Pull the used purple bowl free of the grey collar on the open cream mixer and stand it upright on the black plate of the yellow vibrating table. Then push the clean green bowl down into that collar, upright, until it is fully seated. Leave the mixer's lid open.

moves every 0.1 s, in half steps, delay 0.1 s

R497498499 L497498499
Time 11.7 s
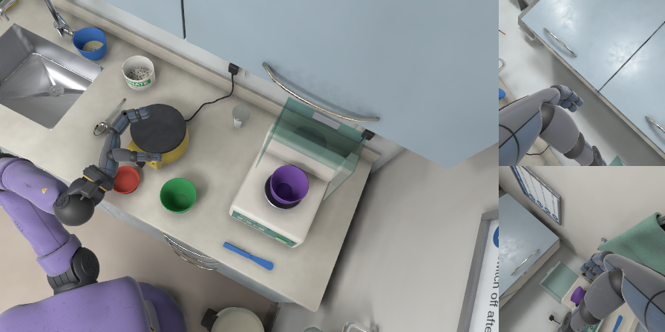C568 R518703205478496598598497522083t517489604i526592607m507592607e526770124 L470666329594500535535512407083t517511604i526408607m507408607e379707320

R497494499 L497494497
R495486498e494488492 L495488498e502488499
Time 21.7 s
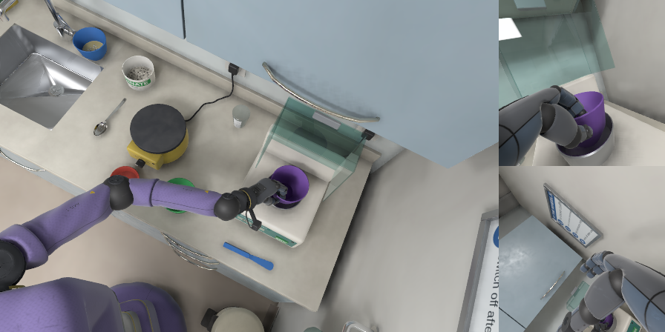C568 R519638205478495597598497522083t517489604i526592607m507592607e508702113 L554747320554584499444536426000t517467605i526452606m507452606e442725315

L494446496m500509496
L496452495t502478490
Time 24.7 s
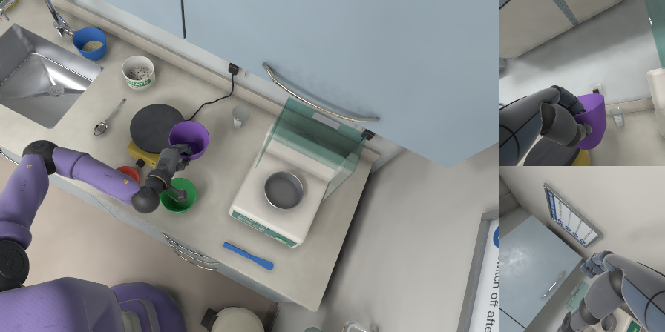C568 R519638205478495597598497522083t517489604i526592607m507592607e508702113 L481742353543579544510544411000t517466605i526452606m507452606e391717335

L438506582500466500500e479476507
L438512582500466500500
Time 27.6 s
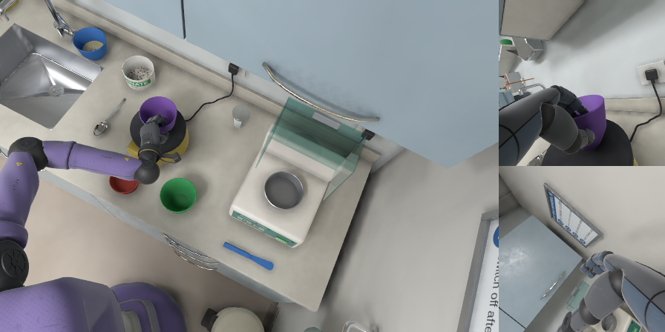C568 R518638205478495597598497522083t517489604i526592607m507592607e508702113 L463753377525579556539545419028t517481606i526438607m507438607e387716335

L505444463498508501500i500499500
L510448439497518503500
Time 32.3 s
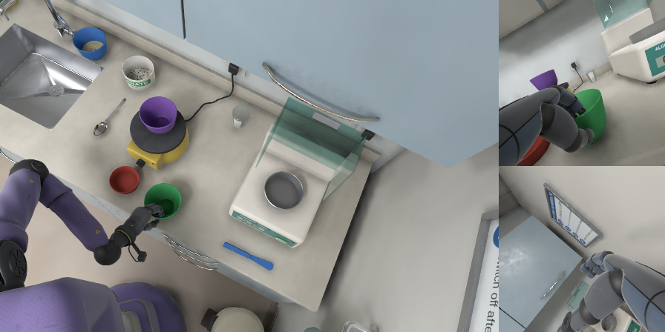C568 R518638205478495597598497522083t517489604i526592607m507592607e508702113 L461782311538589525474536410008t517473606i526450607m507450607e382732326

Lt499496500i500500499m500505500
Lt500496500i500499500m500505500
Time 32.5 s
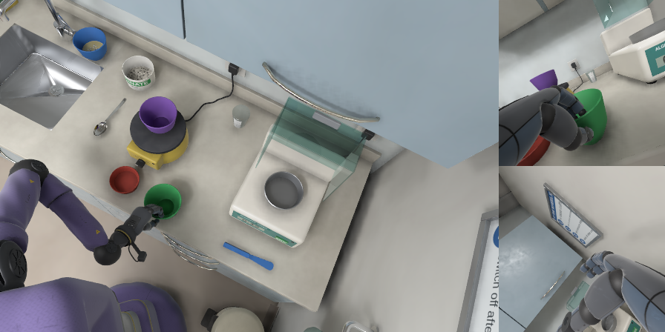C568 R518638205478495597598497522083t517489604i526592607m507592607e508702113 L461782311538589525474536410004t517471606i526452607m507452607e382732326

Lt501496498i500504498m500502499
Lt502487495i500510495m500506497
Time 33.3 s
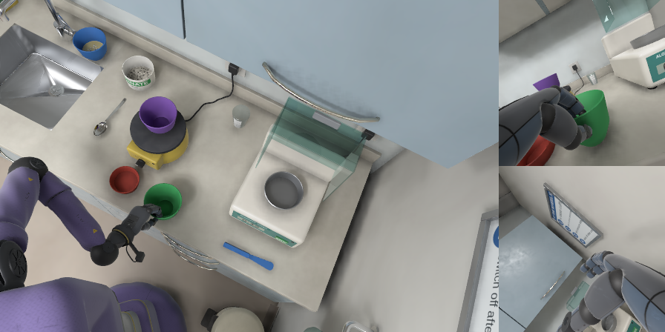C568 R518638205478495597598497522083t517489604i526592607m507592607e508702113 L460773309538589525474536410000t517469605i526453606m507453606e382730328

L492468486t502480492i500515492m500508496
L494482492t503478490i500516491m500509496
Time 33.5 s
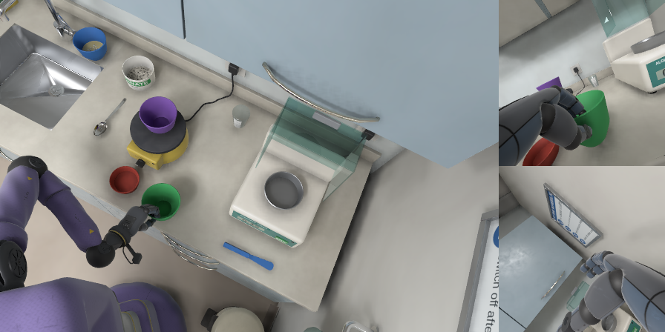C568 R518638205478495597598497522083t517489604i526592607m507592607e508702113 L459770308538589525474536410000t517469605i526453606m507453606e382730328

hold
hold
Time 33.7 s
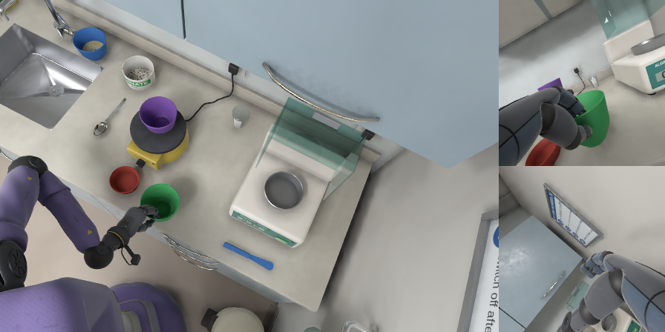C568 R518638205478495597598497522083t517489604i526592607m507592607e508702113 L459769307538589525474536410000t517469605i526453606m507453606e382730328

hold
hold
L515484495502502499500
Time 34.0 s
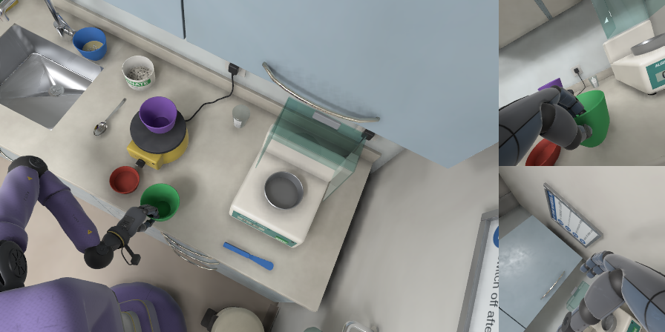C568 R518638205478495597598497522083t517489604i526592607m507592607e508702113 L459769308538589525474536410000t517468605i526453606m507453606e382730328

L534468494501506497500e527504501
L554454494501510497500e540506502
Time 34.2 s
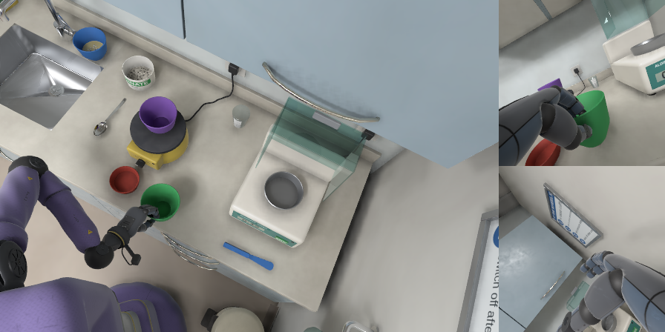C568 R518638205478495597598497522083t517489604i526592607m507592607e508702113 L461767307539589525473537411000t517468605i526453606m507453606e385730328

L568442492503512497500e552512499
L576436488505512496500e561516495
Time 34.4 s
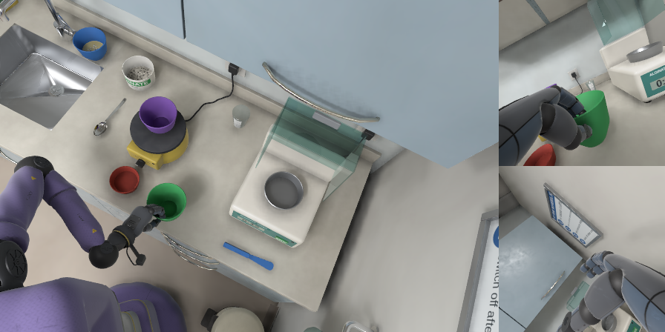C568 R518638205478495597598497522083t517489604i526592607m507592607e508702113 L468762307540588524470537412000t517468605i526453606m507453606e390732328

L580432489505512496500
L581438490503514497500
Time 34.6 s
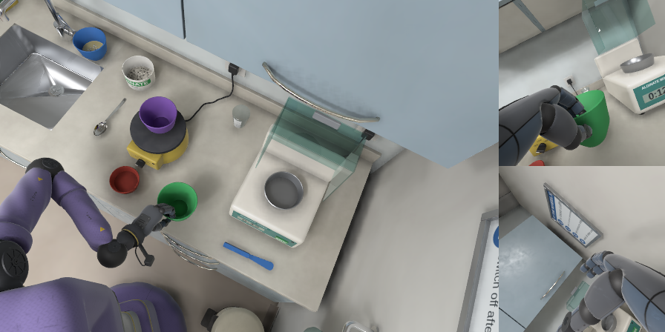C568 R519638205478495597598497522083t517489604i526592607m507592607e508702113 L477755305543587523467539414000t517468605i526453606m507453606e397733327

L586442491501514497500
L590448491501514497500
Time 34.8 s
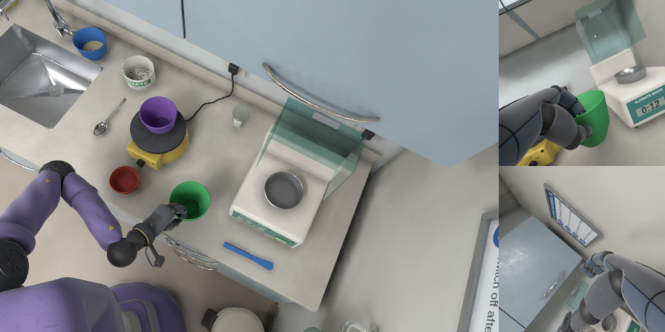C568 R519638205478495597598497522083t517489604i526592607m507592607e508702113 L486749304545587522463540416000t517468605i526453606m507453606e404734326

L593454492501514497500e575498486
L593460494501514497500e573492487
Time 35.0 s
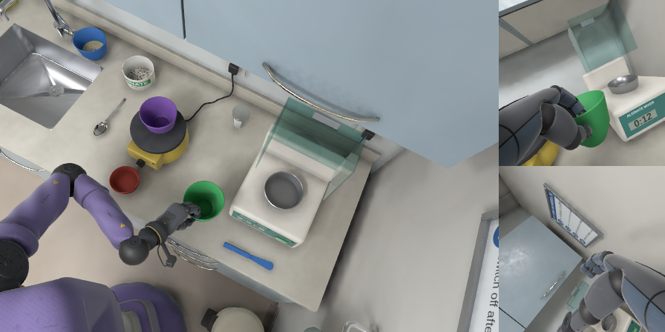C568 R519638205478495597598497522083t517489604i526592607m507592607e508702113 L496744303546587520459540418000t517468605i526453606m507453606e412734324

L597464496499514498500e571490484
L596470505499512498500e566488482
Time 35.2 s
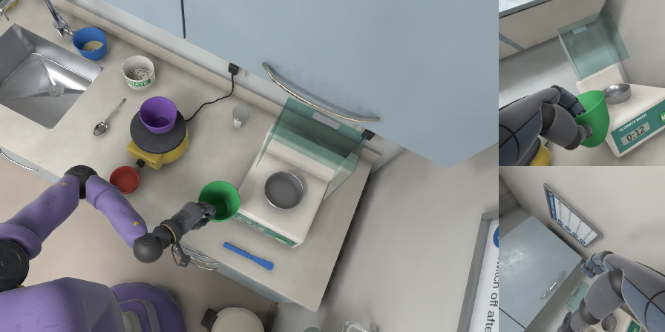C568 R519638205478495597598497522083t517489604i526592607m507592607e508702113 L507740303547586518455541421000t517468605i526453606m507453606e420733323

L597474516499508498500e564484481
L595482528e559484480
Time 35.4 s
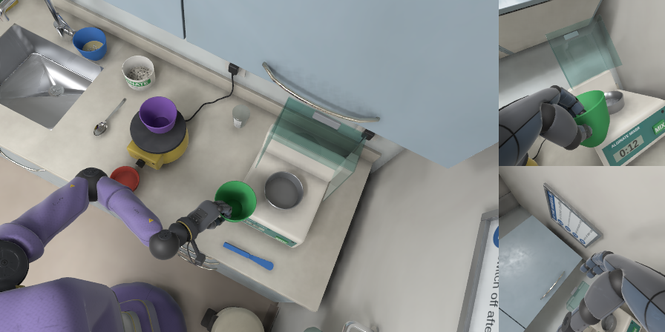C568 R519638205478495597598497522083t517489604i526592607m507592607e508702113 L518738304548586515452541422000t517468605i526453606m507453606e427732321

L593488537e556482479
L592492545
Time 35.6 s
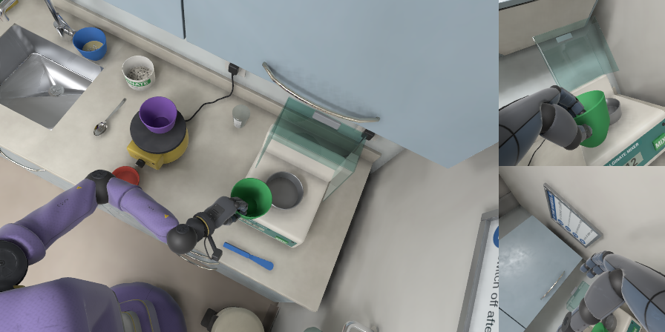C568 R519638205478495597598497522083t517489604i526592607m507592607e508702113 L528736307548586515451540423000t517468605i526453606m507453606e433730318

L590494545
L586506545
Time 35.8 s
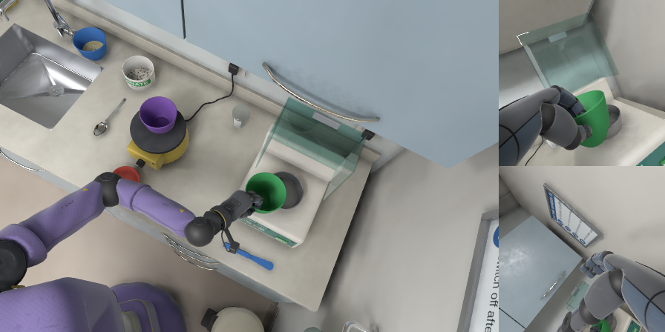C568 R519638205478495597598497522083t517489604i526592607m507592607e508702113 L536736311548586515451540423000t517468605i526453606m507453606e436729317

L575520541502498499500
L547534527
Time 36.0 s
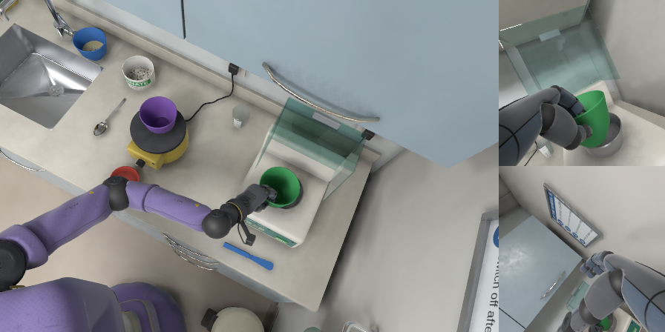C568 R519638205478495597598497522083t517489604i526592607m507592607e508702113 L546736315548586515451540423000t517468605i526453606m507453606e442727314

L518542512
L502540504e501508493
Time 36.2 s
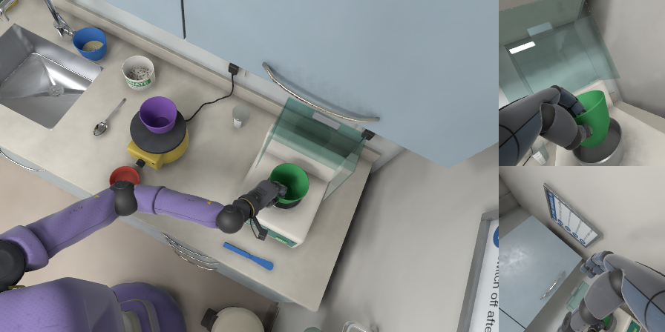C568 R519638205478495597598497522083t517489604i526592607m507592607e508702113 L553741319548586515452541423000t517468605i526453606m507453606e446727310

L498528501
L496514502
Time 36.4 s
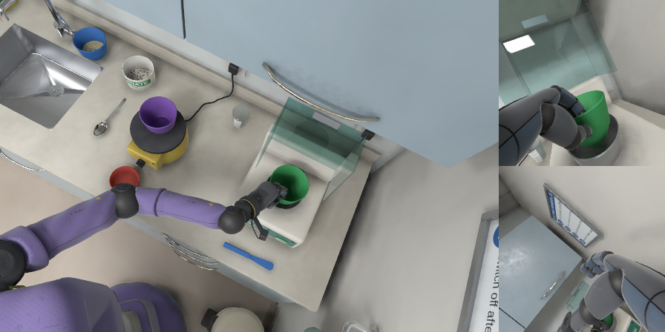C568 R518638205478495597598497522083t517489604i526592607m507592607e508702113 L553745319548586516452541423000t517468605i526453606m507453606e446727310

hold
Lt502479491i500517490m500509495
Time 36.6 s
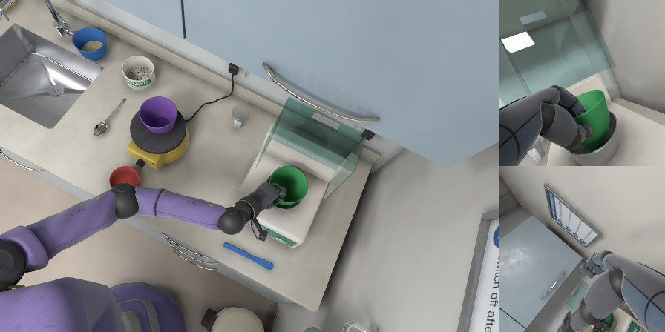C568 R518638205478495597598497522083t517489604i526592607m507592607e508702113 L553746319548586516452541423000t517468605i526453606m507453606e446728310

hold
hold
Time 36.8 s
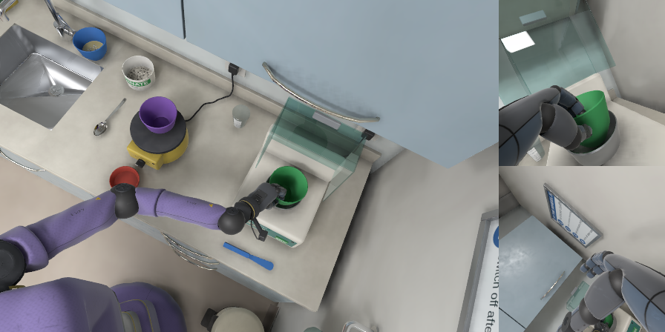C568 R519638205478495597598497522083t517489604i526592607m507592607e508702113 L553746319548586516452541423000t517468605i526453606m507453606e446728310

hold
L498500501
L498504501
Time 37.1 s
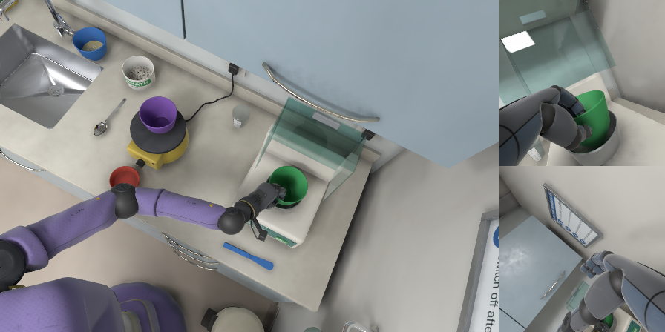C568 R519638205478495597598497522083t517489604i526592607m507592607e508702113 L553747319548586516452541423000t517468605i526453606m507453606e446728310

L498508501
L498508501
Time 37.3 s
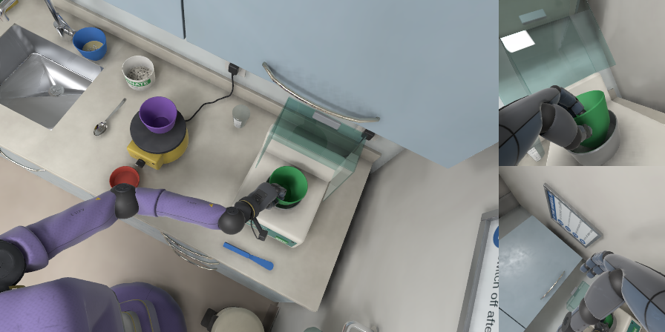C568 R519638205478495597598497522083t517489604i526592607m507592607e508702113 L553748319548586516452541423000t517468605i526453606m507453606e446728309

L498508501
L497510499
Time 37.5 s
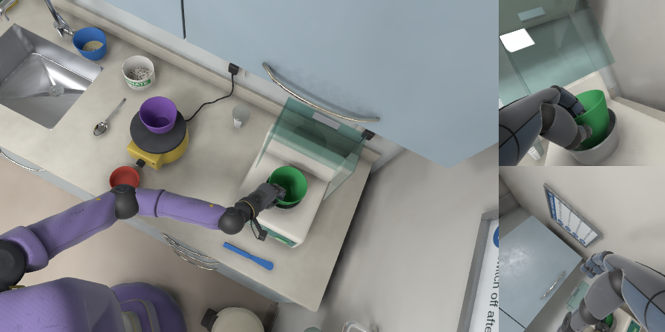C568 R519638205478495597598497522083t517489604i526592607m507592607e508702113 L553748320548586516452541423000t517468605i526453606m507453606e446728309

L497496499
L498496501
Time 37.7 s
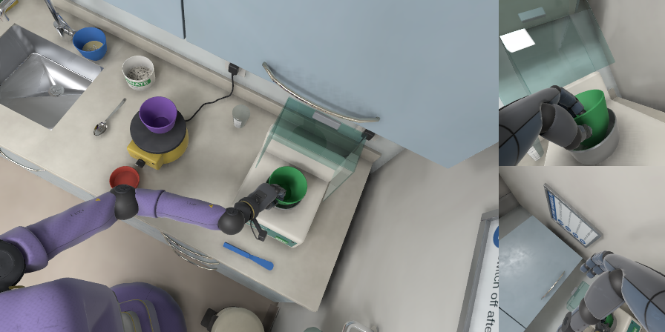C568 R518638204478495597598497522083t517489604i526592607m507592607e508702113 L553749319549586516452541423000t517469605i526454606m507453606e445728309

hold
hold
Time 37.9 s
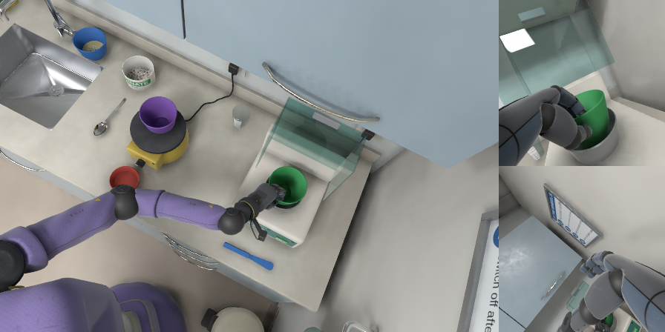C568 R519638205478495597598497522083t517489604i526592607m507592607e508702113 L553748320548586516452541423000t517469605i526454606m507454606e446728309

hold
hold
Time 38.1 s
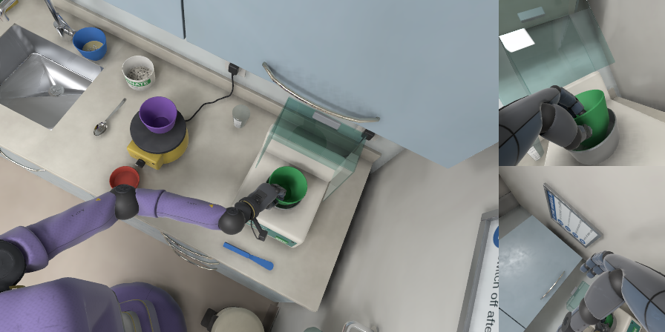C568 R519638205478495597598497522083t517489604i526592607m507592607e508702113 L553748319548586516452541423000t517469605i526454606m507453606e446728309

L496496502t502481492i500515492m500508496
Lt501491497i500507497m500504498
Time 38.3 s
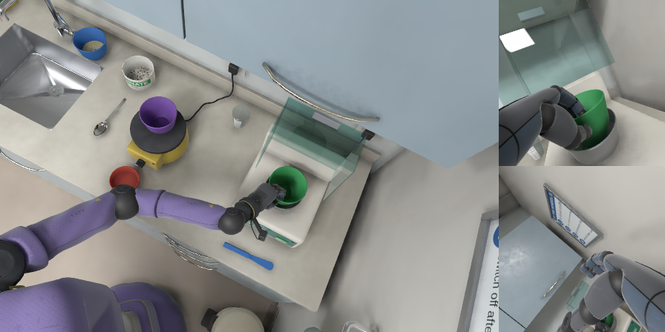C568 R519638205478495597598497522083t517489604i526592607m507592607e508702113 L553748320548586516452541423000t517469605i526453606m507453606e446728309

L497494499t500501500i500499500m500499500
L497494499t500503500i500497500m500497500
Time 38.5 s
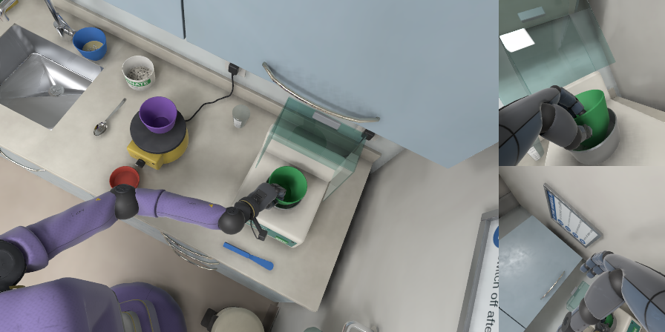C568 R519638205478495597598497522083t517489604i526592607m507592607e508702113 L553748320548586516452541423001t517470605i526453606m507453606e445728309

L497492499t500504500i500496500m500496500
L497488497t500513500i500486500m500486500
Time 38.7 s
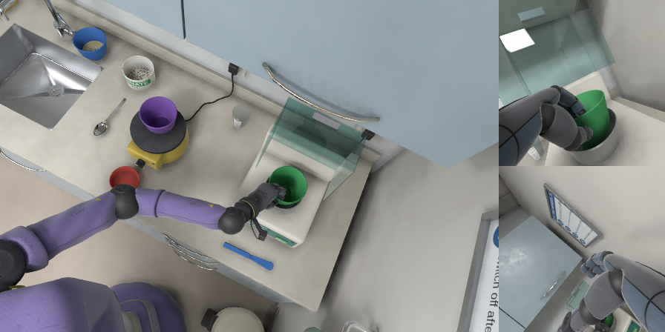C568 R519638205478495597598497522083t517489604i526592607m507592607e508702113 L553748320548586516452541423006t517472605i526451606m507451606e445728309

L494474496t500525500i500475500m500477500
L492458492t500527500i500477501m500473500
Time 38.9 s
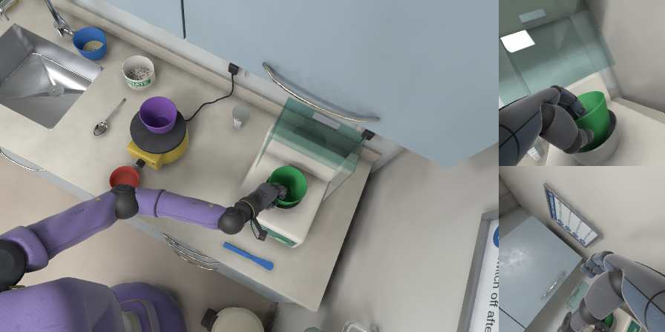C568 R519638205478495597598497522083t517489604i526592607m507592607e508702113 L553746319548586516452541423026t517481605i526440607m507440607e446728310

L486438482t500519500i500480500
L479428468m500489500
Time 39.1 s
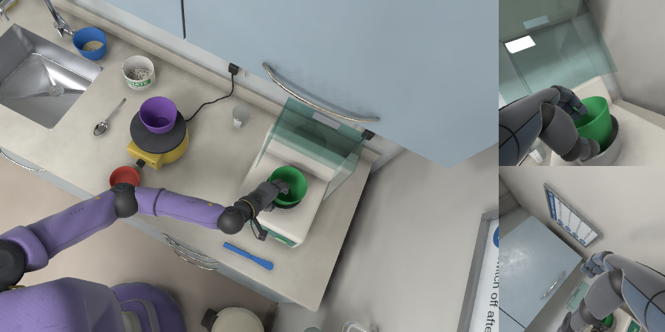C568 R519638205478495597598497522083t517489604i526592607m507592607e508702113 L552740318548586516452541423057t517497605i526425607m507425607e446726311

L468434448
L460448430i500497500m500497500e503496501
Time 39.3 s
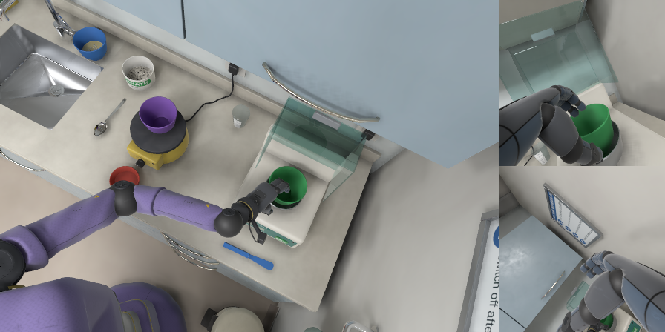C568 R519638205478495597598497522083t517489604i526592607m507592607e508702113 L549732313548586516452541423064t517500605i526420607m507420607e446725311

L455466424e503502497
L459474428e506506489
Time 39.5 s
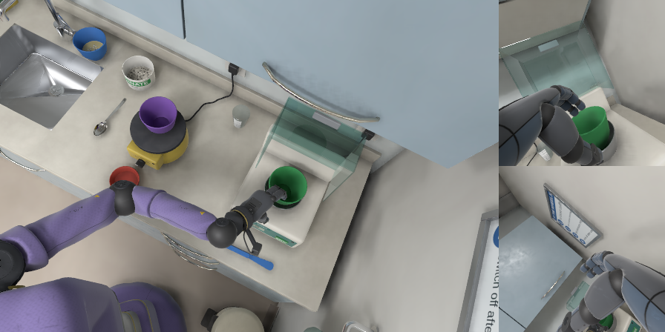C568 R519638205478495597598497522083t517489604i526592607m507592607e508702113 L544729305549586516452541423066t517500605i526419607m507419607e446726311

L469482444e508506488
L477486462e507502490
